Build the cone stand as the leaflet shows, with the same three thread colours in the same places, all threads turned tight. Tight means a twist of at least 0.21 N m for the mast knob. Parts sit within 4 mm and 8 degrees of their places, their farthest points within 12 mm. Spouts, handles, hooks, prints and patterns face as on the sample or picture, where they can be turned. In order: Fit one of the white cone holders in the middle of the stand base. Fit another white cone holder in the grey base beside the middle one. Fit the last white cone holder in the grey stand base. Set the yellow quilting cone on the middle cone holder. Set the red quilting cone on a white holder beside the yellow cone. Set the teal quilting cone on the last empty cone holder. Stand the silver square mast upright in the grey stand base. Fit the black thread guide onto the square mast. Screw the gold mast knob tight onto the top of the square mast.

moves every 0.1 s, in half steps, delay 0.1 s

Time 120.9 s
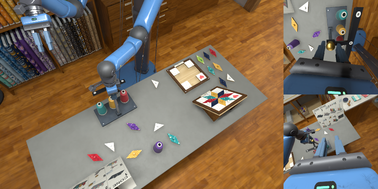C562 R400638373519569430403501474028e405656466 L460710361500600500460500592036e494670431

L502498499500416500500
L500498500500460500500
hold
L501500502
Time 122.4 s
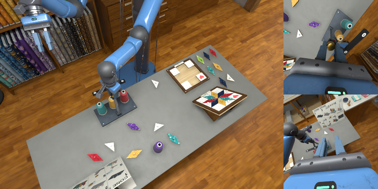C562 R400638373519569430403501474028e405656466 L460710360500600501422500562027e494669430

L501500502500588500500
L500500500500606500500
L500500500500608500500
L500500500500608500500
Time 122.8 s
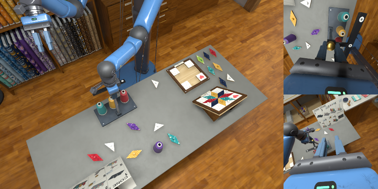C562 R400638373519569430403501474028e405656466 L460710361500600500466500594027e493669430

L500500500501610502500
L500500500501610502500
L501500502500610500500
L501500502500608500500
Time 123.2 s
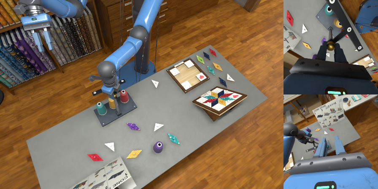C562 R400638373519569430403501474028e405656466 L460710360500600500547500588027e494670430

L500500500500608500500
L500500500500610500500
L501500502500610500500
L501500502501608502500
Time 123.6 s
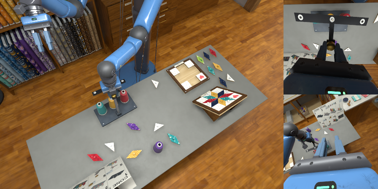C562 R400638373519569430403501474028e405656466 L460710361501600500599499515027e494670431

L500500500501610502500
L500500500500610500500
L498500501500608500500
L498500501500608500500
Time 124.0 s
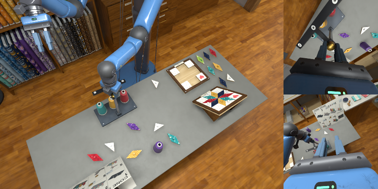C562 R400638373519569430403501474028e405656466 L460710360500600500577500437027e494670431

L501500502500610500500
L501500502500610500500
L500500500502610499500
L500500500502608499500
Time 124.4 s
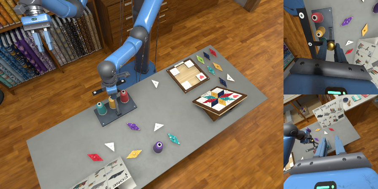C562 R400638373519569430403501474028e405656466 L460710360500600500505500400027e493670431

L501500502501608502500
L501500502501610502500
L501500502500610500500
L501500502500608500500
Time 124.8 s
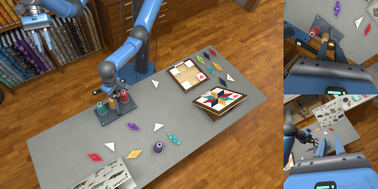C562 R400638373519569430403501474028e405656466 L460710360500600500437500422027e494670431

L501500502500610500500
L501500502500610500500
L500500500500602500500
L500500500500562500500
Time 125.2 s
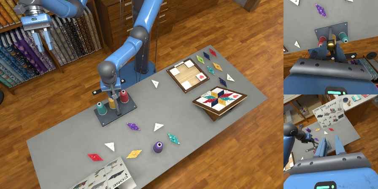C562 R400638373519569430403501474028e405656466 L460710361500600500400500494027e494670431

L500500500500522500500
hold
hold
hold
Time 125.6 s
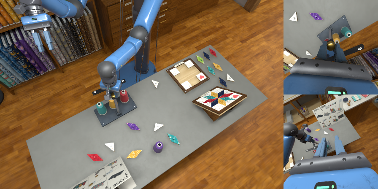C562 R400638373519569430403501474028e405656466 L460710360500600500403500522027e494670431

hold
L500502500
hold
hold
L500502500500500500510
L500502500500500500509
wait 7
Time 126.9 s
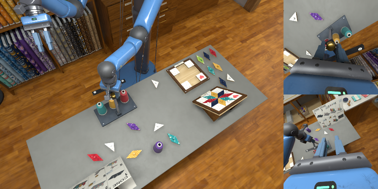C562 R400638373519569430403501474028e405656466 L460710360500600500403500522036e494670431

hold
L501498502500474500500
L501498502500430500500
L500500500500402500500
L500500500500392500500
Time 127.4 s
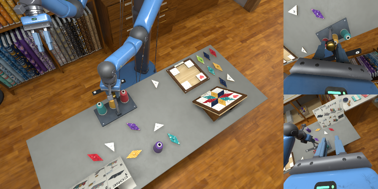C562 R400638373519569430403501474028e405656466 L460710361500600500401500488036e494670431

L500500500500390500500
L500500500500390500500
L501500502500392500500
L501498502500392500500
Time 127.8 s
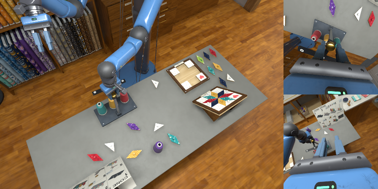C562 R400638373519569430403501474028e405656466 L460711360500600500434500425036e494670431

L501500502500390500500
L500500500500390500500
L500500500500392500500
L500500500500392500500
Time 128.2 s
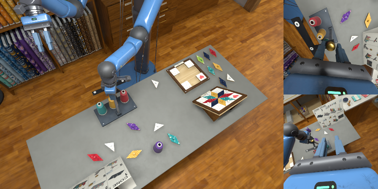C562 R400638373519569430403501474028e405656466 L460711360500600500512500401036e494670431

L501500502500390500500
L501500502500390500500
L500500500500392500500
L500500500500392500500
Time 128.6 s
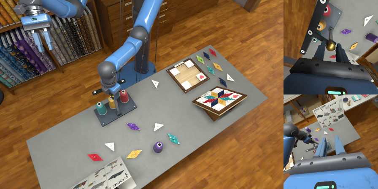C562 R400638373519569430403501474028e405656466 L460711360500600500581500442036e494670431

L501498502500390500500
L501498502500390500500
L500500500500392500500
L500500500500392500500
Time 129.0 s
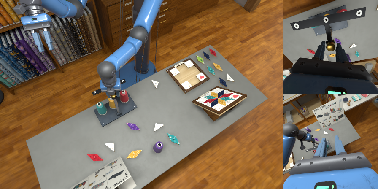C562 R400638373519569430403501474028e405656466 L460711361500600500598500521036e494670431

L500498500500390500500
L500498500500390500500
L500500500498392501500
L501500502498392501500
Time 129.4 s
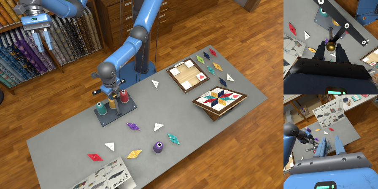C562 R400638373519569430403501474028e405656466 L460711360500600500541499591036e494670431

L501500502500390500500
L501500502500390500500
L500500500500390500500
L500500500500392500500
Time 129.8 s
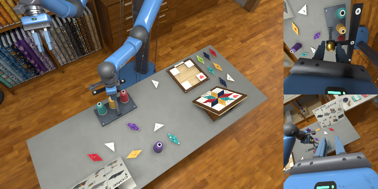C562 R400638373519569430403501474028e405656466 L460711360500600500469500595036e494670431

L500498500500416500500
L501498502500460500500
hold
hold
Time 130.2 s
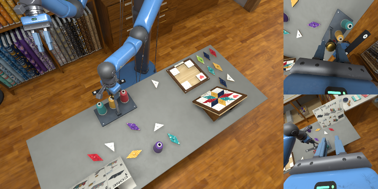C562 R400638373519569430403501474028e405656466 L460711360500600501422500562036e494670431

hold
L500500500500500500464
hold
hold
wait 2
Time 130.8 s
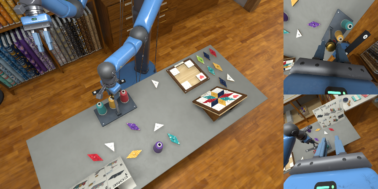C562 R400638373519569430403501474028e405656466 L460711360500600501421500562033e494670431

hold
hold
hold
L500498500500524500500
L500498500500570500500
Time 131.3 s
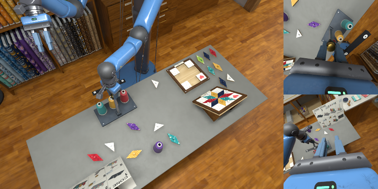C562 R400638373519569430403501474028e405656466 L460711360500600501423500564027e494670431

L501498502500600500500
L501498502498608501500
L500498500500608500500
L500498500500608500500
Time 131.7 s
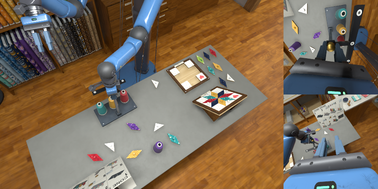C562 R400638373519569430403501474028e405656466 L460711360501600500496500600027e493670431

L501498502501610502500
L501498502501610502500
L500498500500610500500
L500498500500610500500
